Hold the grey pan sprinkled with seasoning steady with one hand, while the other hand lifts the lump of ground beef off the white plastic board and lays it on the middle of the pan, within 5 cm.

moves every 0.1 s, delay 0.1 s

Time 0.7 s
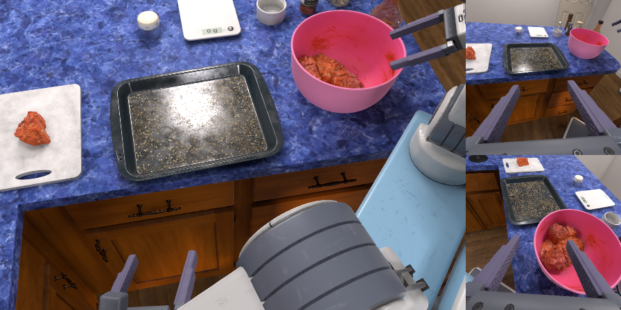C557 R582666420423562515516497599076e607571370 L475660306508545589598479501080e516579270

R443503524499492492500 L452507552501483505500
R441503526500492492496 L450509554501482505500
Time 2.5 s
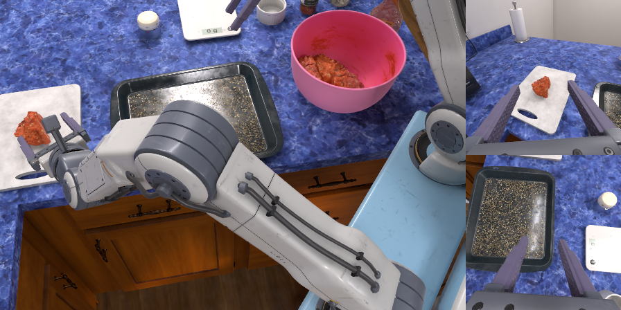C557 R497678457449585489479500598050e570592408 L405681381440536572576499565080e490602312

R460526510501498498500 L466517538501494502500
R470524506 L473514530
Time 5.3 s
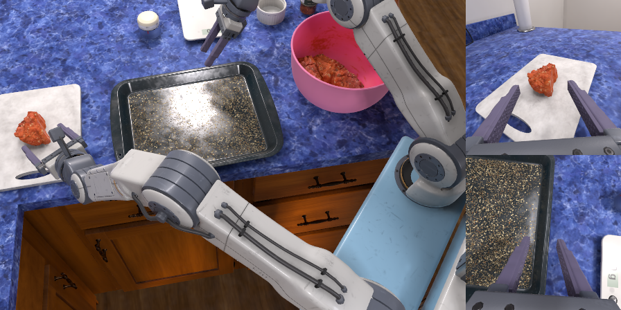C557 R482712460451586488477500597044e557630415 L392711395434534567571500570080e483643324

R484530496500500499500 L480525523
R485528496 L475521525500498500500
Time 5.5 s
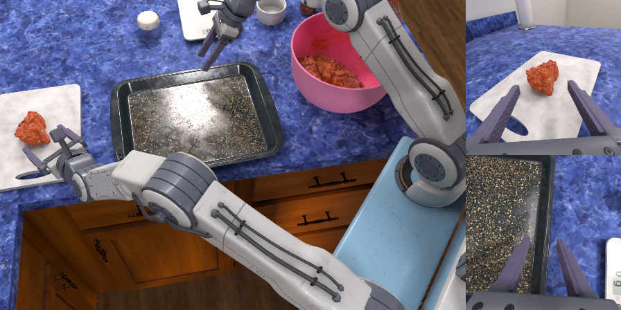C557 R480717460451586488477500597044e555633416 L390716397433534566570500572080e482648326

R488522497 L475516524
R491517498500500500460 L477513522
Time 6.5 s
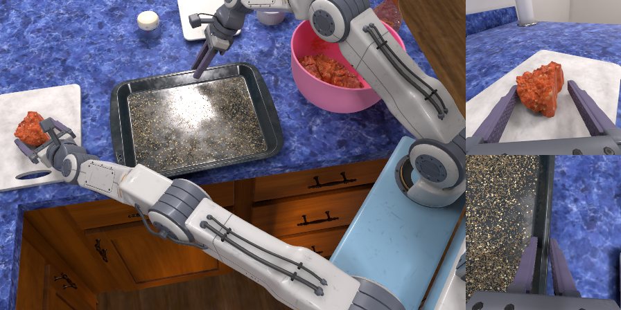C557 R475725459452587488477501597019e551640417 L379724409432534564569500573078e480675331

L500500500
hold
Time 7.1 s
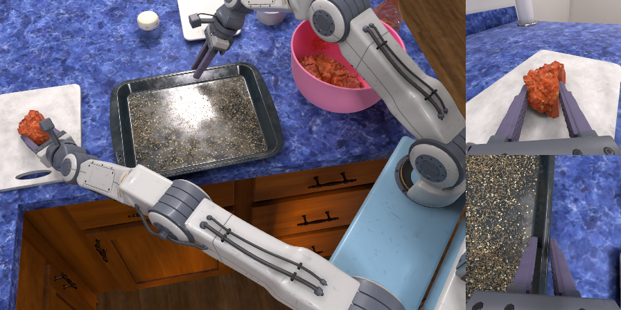C557 R475725459452587488477501597019e551640417 L379723409432534564569500573044e480676330

L506477501499503499500
L511469502499504499500
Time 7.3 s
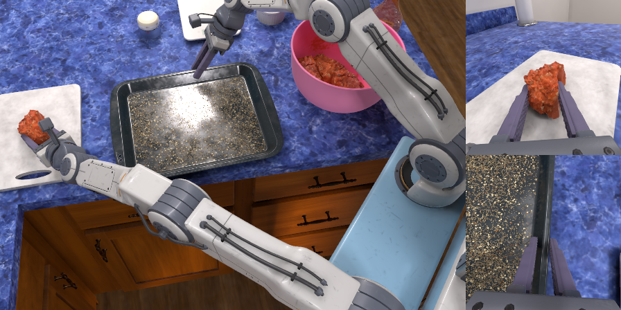C557 R475725459452587488477501597019e551640417 L379722409432535565569500572041e480674330

L518466503499505499497
L524468504498506499500
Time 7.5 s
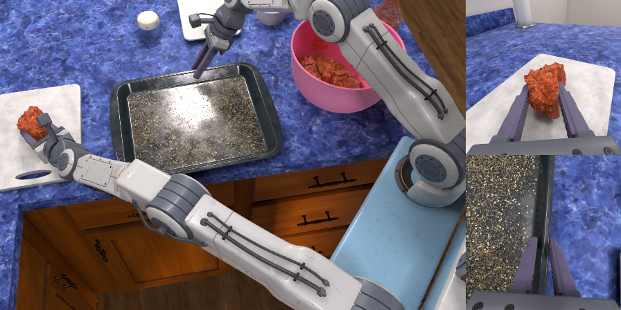C557 R475725459452587488477501597019e551640417 L380718409434536566571500571041e480669330

L527474504498505499500
L526481503498505499500
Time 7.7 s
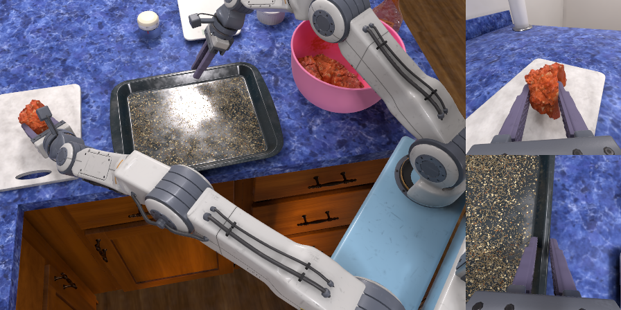C557 R475725459452587488477501597019e551640417 L383713409436536568573500569039e481661330

L518488502499503499497
L510494501500502500496
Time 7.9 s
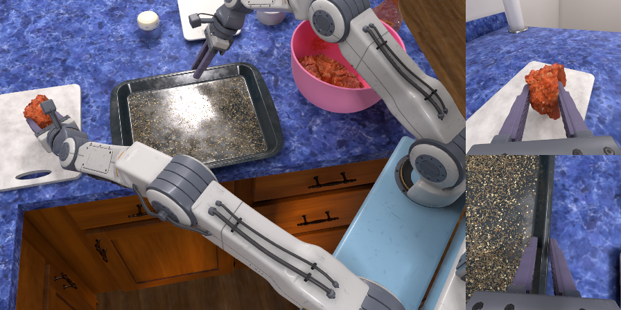C557 R475725459452587488477501597019e551640417 L388709410438537569574501567039e483654330

hold
hold
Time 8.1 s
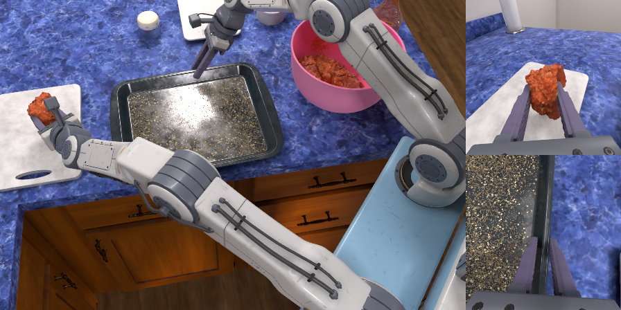C557 R475725459452587488477501597019e551640417 L390708410439538570575501566036e483651330

L500499500500500500500
L500499500
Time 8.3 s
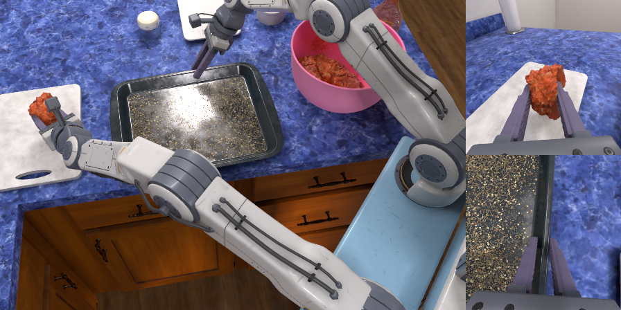C557 R475725459452587488477501597019e551640417 L390708410439538570575501566035e484651329

hold
L502499501
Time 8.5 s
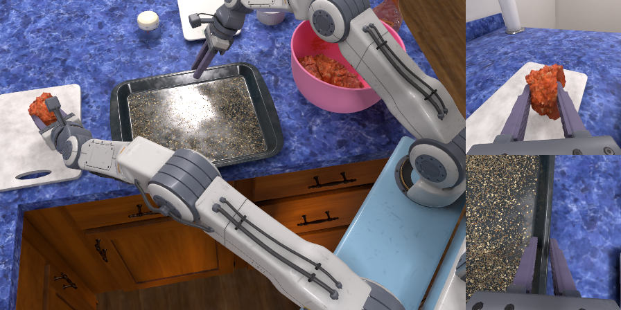C557 R475725459452587488477501597019e551640417 L390707410439538570575501566035e484651329

L511499502500502500497
L524498503499504499496
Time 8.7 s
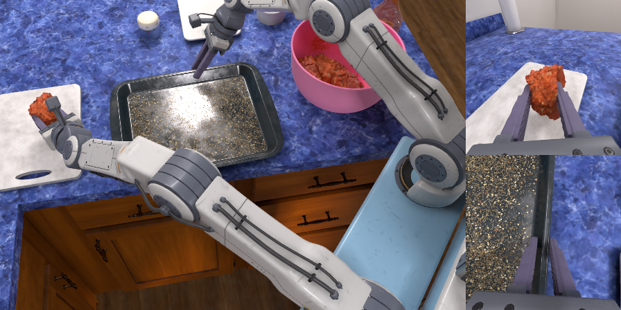C557 R475725459452587488477501597019e551640417 L390707410439538570575501566034e484650330

L540498505498507499500
L554496507497509498500
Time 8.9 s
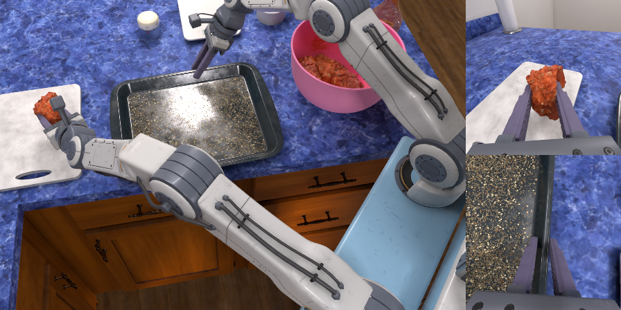C557 R475725459452587488477501597019e551640417 L394707411441538571577501564033e485648330

L564496508497510498500
L570496509496511498500
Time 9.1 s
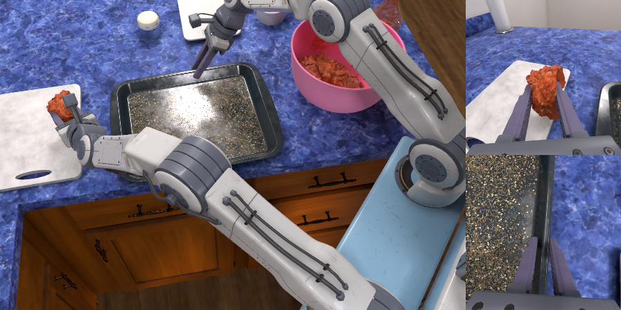C557 R475725459452587487477501597019e551640417 L403707412445540573580501560032e487643330

L574498509496511498500
L575499509496512497500
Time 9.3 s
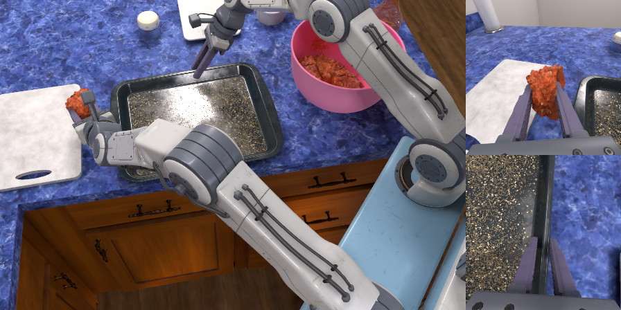C557 R475725459452587487477501597019e551640417 L414706414449542575583502555032e491636330

L575500509496512497500
L575502509496512497500
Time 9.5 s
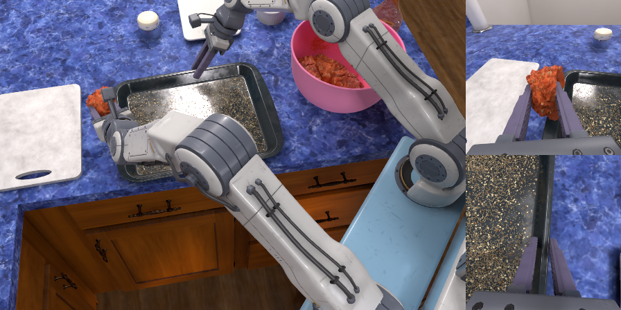C557 R475725459452587487477501597019e551640417 L426706415455544577587502550032e496630330

L575505509496512497500
L575508509496512498497
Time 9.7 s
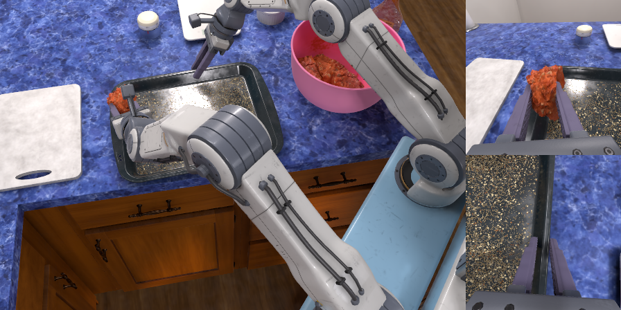C557 R475725459452587487477501597019e551640417 L438706417460547579590501544032e500626330

L574513509496513498496
L572518508497512498500
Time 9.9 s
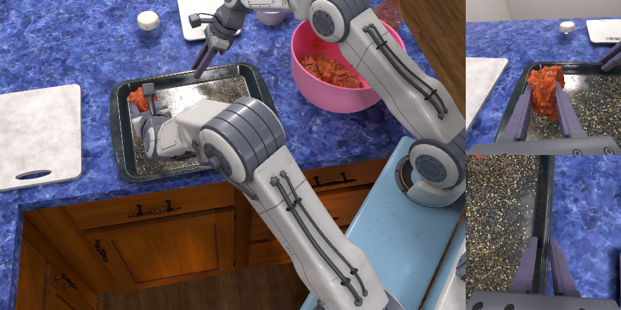C557 R475725459452587487477501597019e551640417 L450707418466549580592501538030e505622331

L563522507497511497500
L554526506497510498500
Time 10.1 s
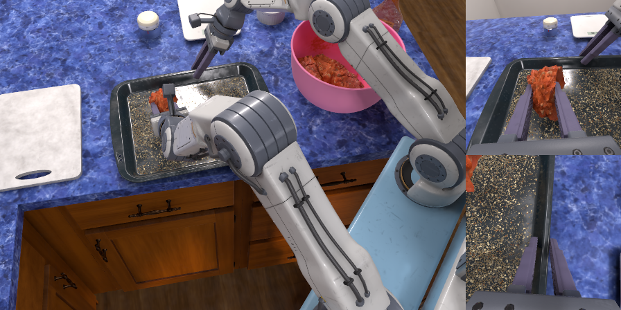C557 R475725459452587487477501597019e551640417 L461710419472551582595501532029e508621332

L540527504
L530527503499504499500
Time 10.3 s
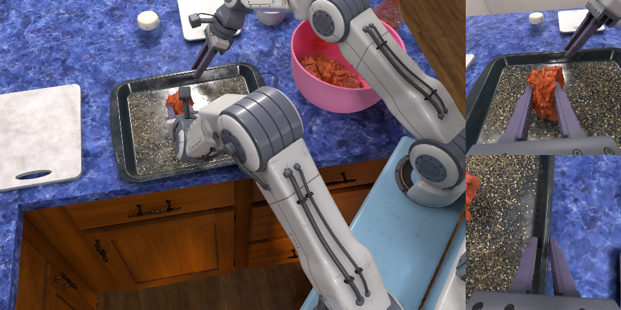C557 R475725459452587487477501597019e551640417 L470714420477552582596500527029e510621334

L519523502
L512518501
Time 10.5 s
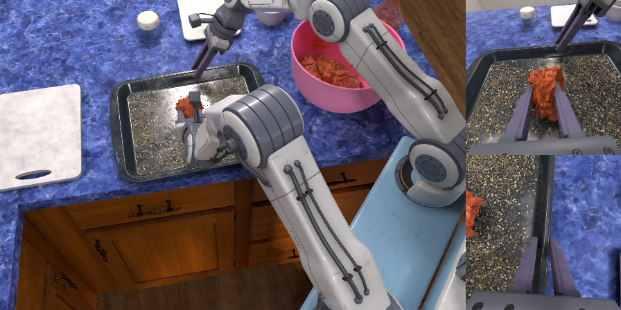C557 R475725459452587487477501597019e551640417 L474718421479553582597500525029e511622336

L507512500
L503506500
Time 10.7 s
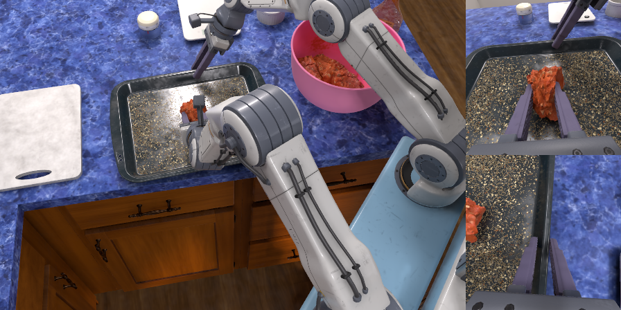C557 R475725459452587487477501597019e551640417 L476721421479553582597500525029e511624338

hold
hold
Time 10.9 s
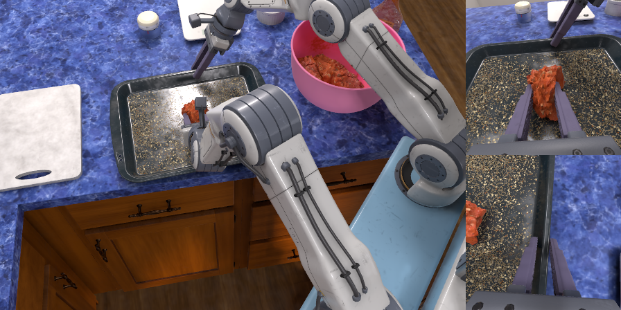C557 R475725459452587487477501597019e551640417 L477722421479553582597500525029e511625339

hold
hold
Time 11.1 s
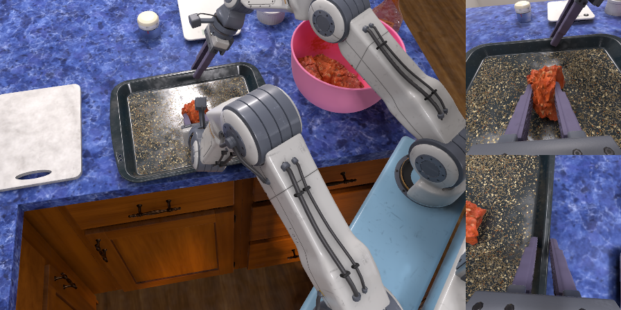C557 R475725459452587487477501597019e551640417 L477722421479553582597500525029e511625339

hold
L500500500500500500535
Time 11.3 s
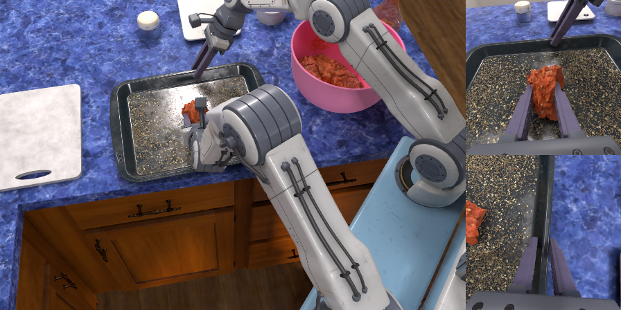C557 R475725459452587487477501597019e551640417 L477722421479553582597500525029e511625339

hold
hold
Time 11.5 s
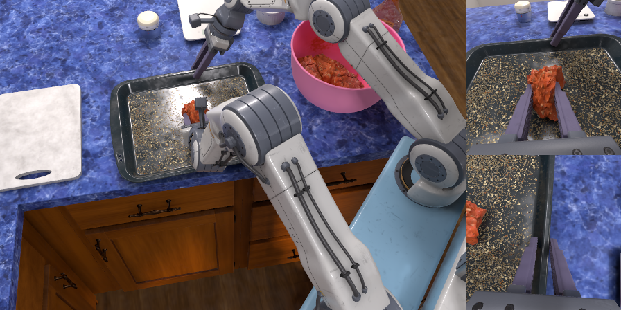C557 R475725459452587487477501597019e551640417 L477722421479553582597500525044e511625339

hold
hold
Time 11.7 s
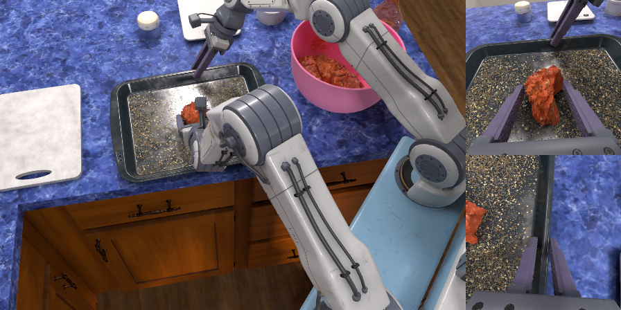C557 R475725459452587487477501597019e551640417 L477722421479553582597500525064e511625339

L501497496
R499505498502499500526 L503491488500500500503
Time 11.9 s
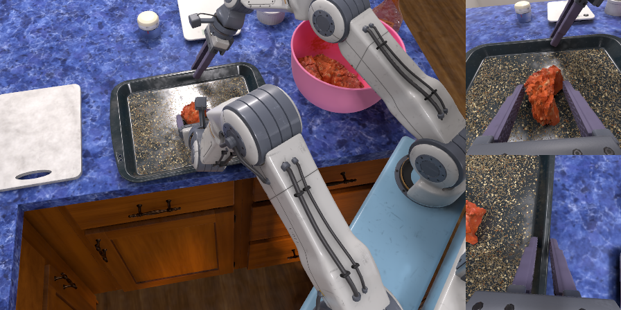C557 R475725459452587487477501597019e551640417 L477722421479553582597500525064e511625339

L504480480
R499501499501500501500 L506468473500500500508
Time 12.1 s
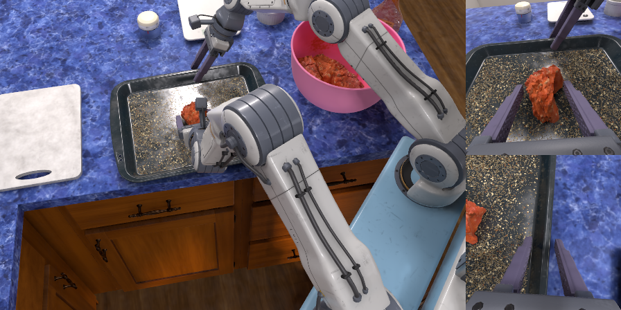C557 R475726458452587487477501597045e551640417 L477721419479553582597500525067e511624338

R501496500 L507455473
R502496501 L507445475499500500505
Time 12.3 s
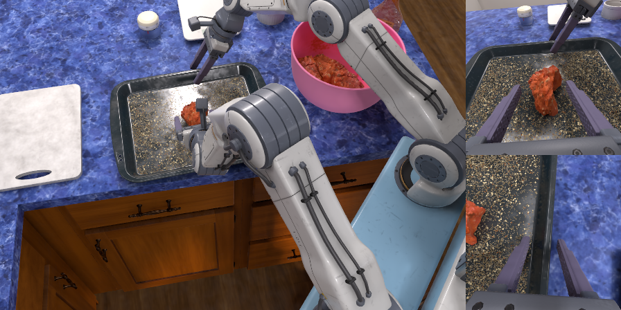C557 R475726458452587488476500597045e551640417 L478716415479553582597500525075e513620335

R505491501 L505443482
R508483502501500500508 L503448488
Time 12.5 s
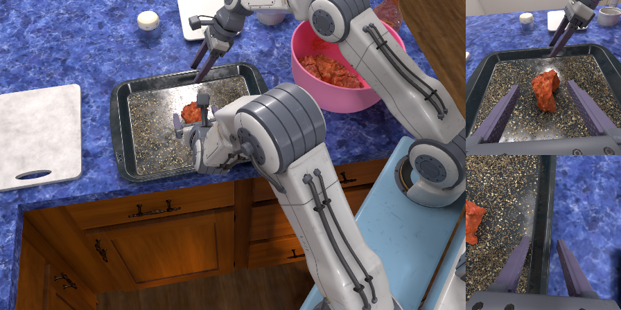C557 R475725458452587488477500597045e551640417 L479707411479553582597500525080e516613329

R512470503 L501462494
R515457504500500500524 L500477497
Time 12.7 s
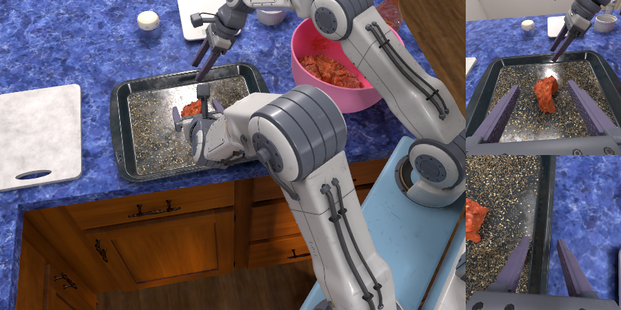C557 R476723459451587488477500597045e552638417 L480698409479553582597500525080e520607323

R517445504
R515437503500500500534
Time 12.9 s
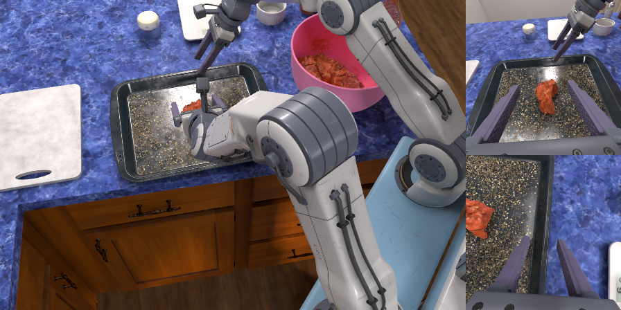C557 R479716459451587489477500597045e554634416 L480695409479553582597500525080e522605320

R511436502 L500499500
R507442501
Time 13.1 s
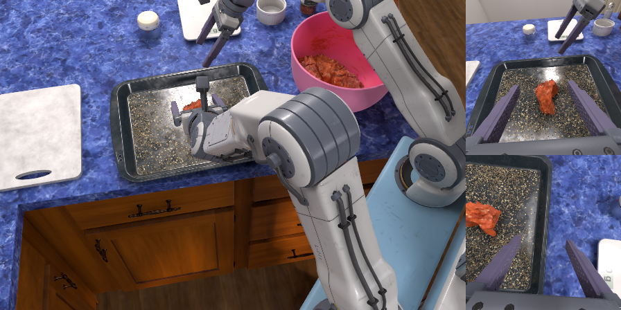C557 R481705460451587489477500597079e557629414 L480694409479553582597500525080e523605319

R504458501
hold
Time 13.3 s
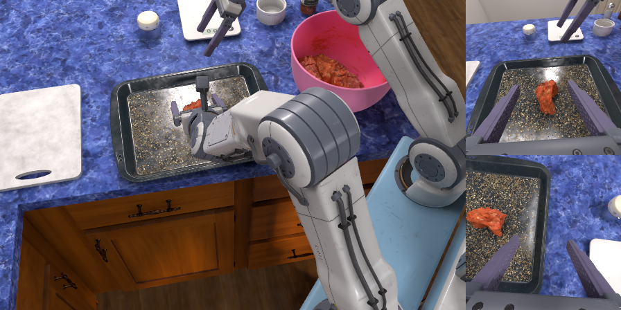C557 R482696460451587489477499597079e559626413 L480694409479553582597500525080e523605319

R501489500
R500497500
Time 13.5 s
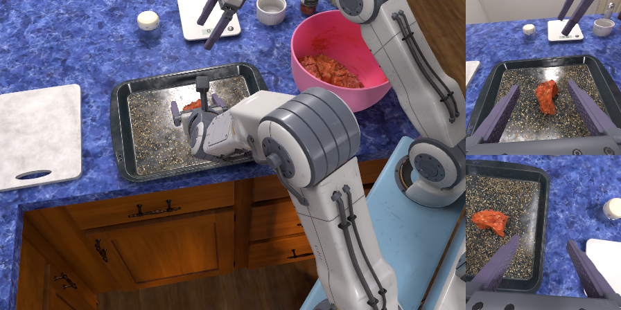C557 R482693460451587489477499597079e560624412 L480694409479553582597500525080e523605319

hold
hold
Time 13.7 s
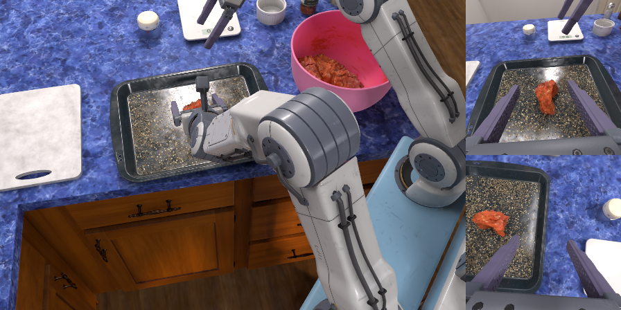C557 R482692460451587489477500597079e560624412 L480694409479553582597500525080e523605319

hold
hold
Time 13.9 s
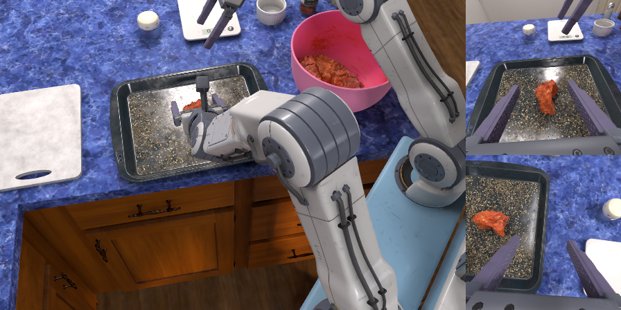C557 R482692460451587489477500597079e560624412 L480694409479553582597500525080e523605319

hold
hold
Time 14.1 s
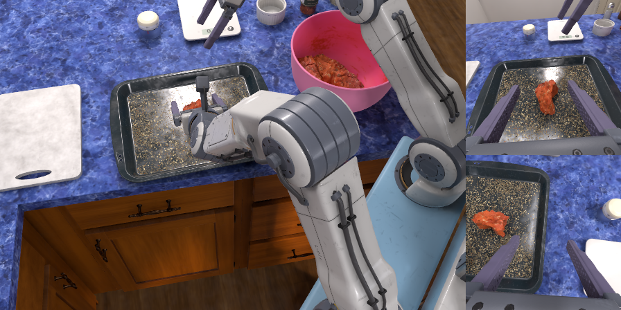C557 R482692460451587489477500597079e560624412 L480694409479553582597500525080e523605319

hold
hold
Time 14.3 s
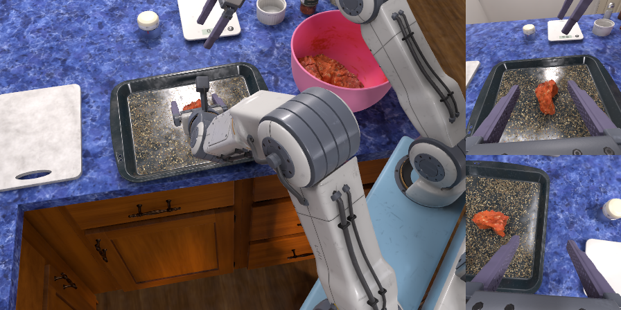C557 R482692460451587489477500597079e560624412 L480694409479553582597500525080e523605319

done
